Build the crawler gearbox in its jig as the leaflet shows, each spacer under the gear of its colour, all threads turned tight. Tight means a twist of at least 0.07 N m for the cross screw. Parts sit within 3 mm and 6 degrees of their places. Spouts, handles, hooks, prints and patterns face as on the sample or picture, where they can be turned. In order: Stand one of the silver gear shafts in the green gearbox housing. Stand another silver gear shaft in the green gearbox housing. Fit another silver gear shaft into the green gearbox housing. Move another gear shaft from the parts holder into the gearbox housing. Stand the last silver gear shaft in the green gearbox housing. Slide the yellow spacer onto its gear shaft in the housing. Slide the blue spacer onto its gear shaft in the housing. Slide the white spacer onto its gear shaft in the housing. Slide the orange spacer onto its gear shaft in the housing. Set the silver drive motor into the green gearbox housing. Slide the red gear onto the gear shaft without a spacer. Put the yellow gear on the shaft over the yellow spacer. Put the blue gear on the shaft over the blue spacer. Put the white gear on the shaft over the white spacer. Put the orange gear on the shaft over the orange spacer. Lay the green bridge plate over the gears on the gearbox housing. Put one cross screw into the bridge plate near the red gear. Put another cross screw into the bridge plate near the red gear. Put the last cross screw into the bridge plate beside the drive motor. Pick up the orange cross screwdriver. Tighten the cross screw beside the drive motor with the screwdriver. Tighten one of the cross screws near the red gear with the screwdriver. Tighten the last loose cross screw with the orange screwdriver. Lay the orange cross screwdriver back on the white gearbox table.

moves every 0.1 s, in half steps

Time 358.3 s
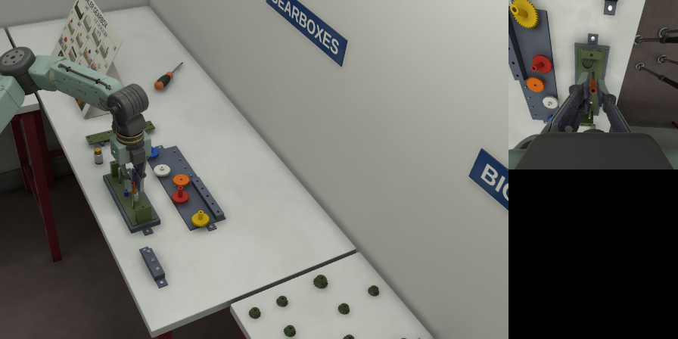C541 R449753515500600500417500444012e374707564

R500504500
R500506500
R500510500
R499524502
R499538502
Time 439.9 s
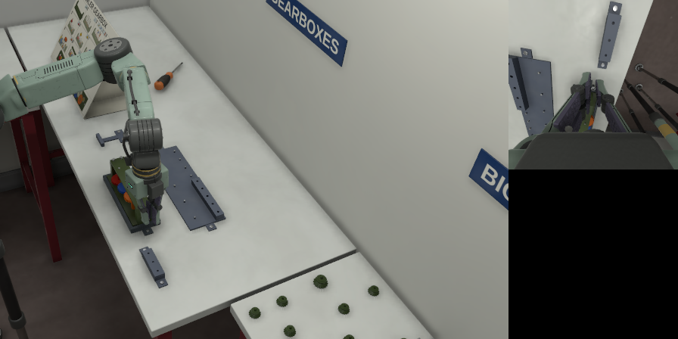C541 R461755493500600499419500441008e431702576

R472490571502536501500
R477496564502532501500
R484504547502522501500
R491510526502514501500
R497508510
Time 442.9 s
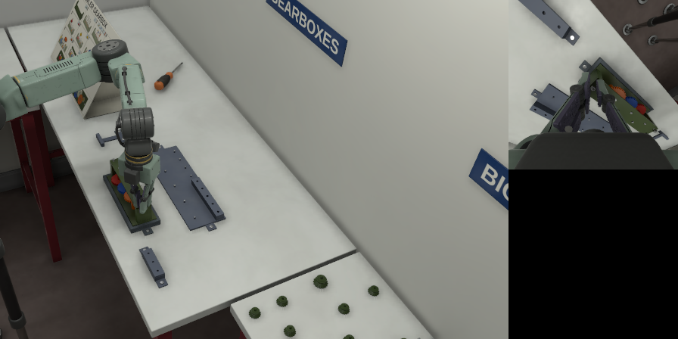C541 R455759505500600500406500535013e426711590

hold
R500496500500500500500
R500480500
R500458500
R500432506500496500500e492458501
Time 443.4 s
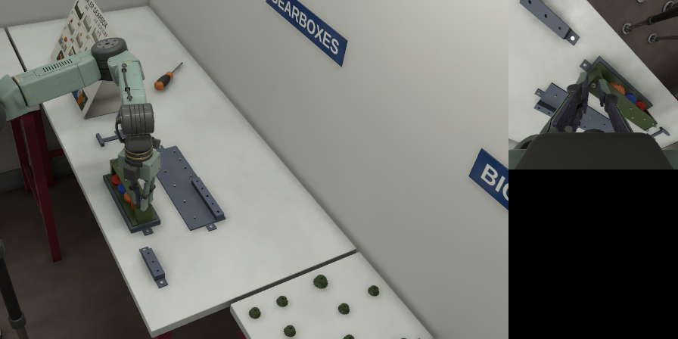C541 R455754505500600500407500536016e426709589

R500414516500492500534e475424508
R498426537500480500500e463432526
R498450558499468502500e457458539
R499468570499462502500
R498476571497462500500
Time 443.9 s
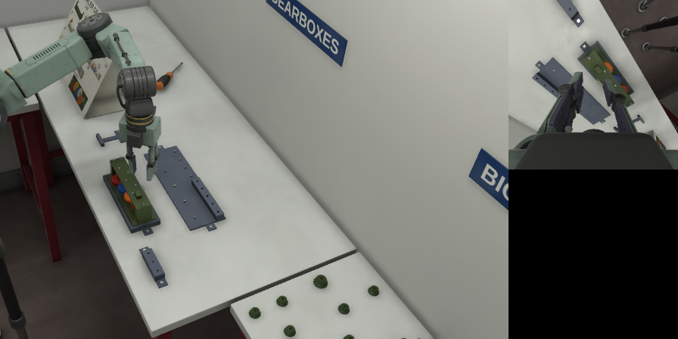C541 R455738517500600499401500515039e416695597

R496480570500462500500
R497482568500462500500
R499482570500462500500
R498484571500462500500e449488538
R497486568499462502500e448486534
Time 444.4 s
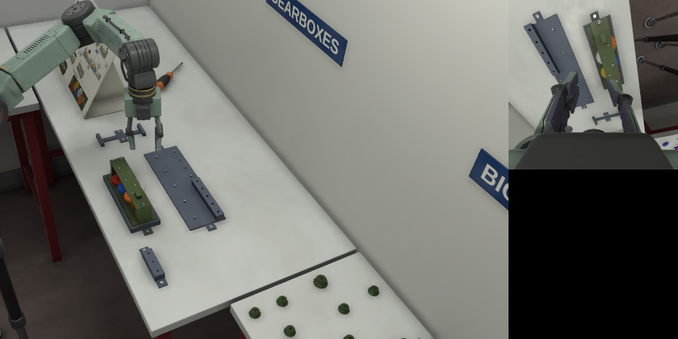C541 R454733535501600498402500480050e404693608

R497488568499462502500
R499488570500462500500
R498488571500462500500
R499490570500462500500
R499492570500462500500
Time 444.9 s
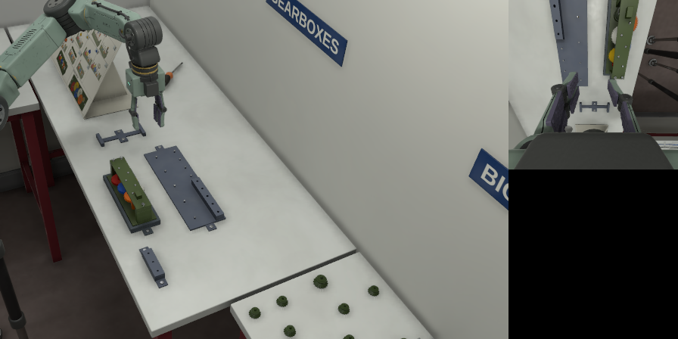C541 R454730554501600497415500447050e390692616

R499492570500462500500e452490520
R497494568500462500500
R496494570501462498500
R499494570501462498500
R499496570498462499500
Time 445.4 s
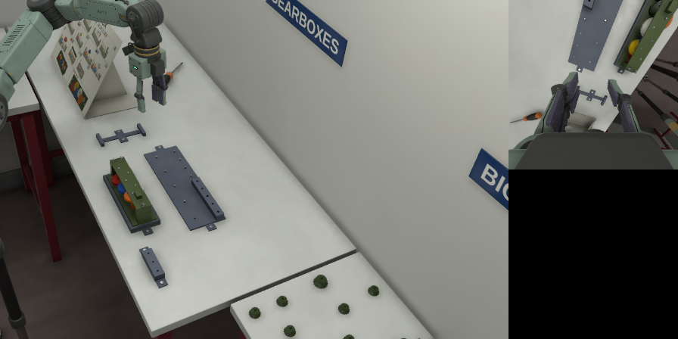C541 R453728573503600498439500421050e378691621

R497498568500464500500e460494511
R498498571500462500500e462492508
R499498567501462498500e466494506
R497500568501462498500e468498507
R499500570500462500500e469496506
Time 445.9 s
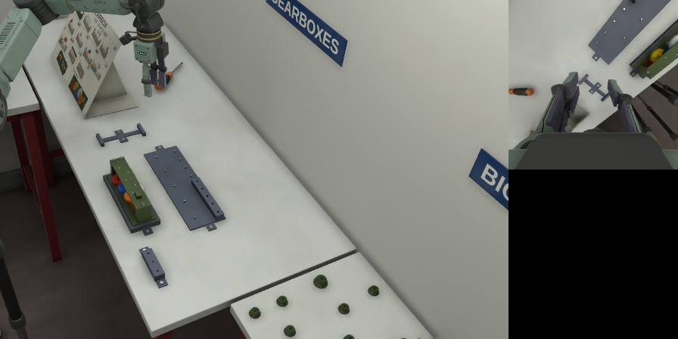C541 R453727591504600499470500405050e369690624

R499500570500464500500
R498502571501462498500
R497502568501462498500
R497504568501462498500
R497506568501462498500e483496501
